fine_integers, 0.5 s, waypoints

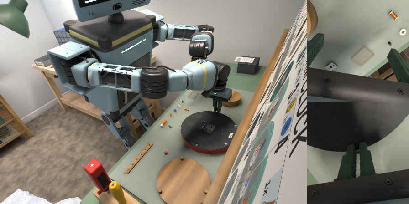R 484 106 68, 0 -1 -100, -100 8 0, 8. L 357 187 128, 0 0 -100, -88 -47 0, 110. Base. Camera 722 -583 651, -56 60 -57, 80 58 -18
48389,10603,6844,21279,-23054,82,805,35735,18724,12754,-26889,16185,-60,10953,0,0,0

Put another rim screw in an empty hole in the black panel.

48361,10401,5802,21236,-23071,-18,548,35749,18730,12785,-26934,16198,-118,10953,-39,-1,4
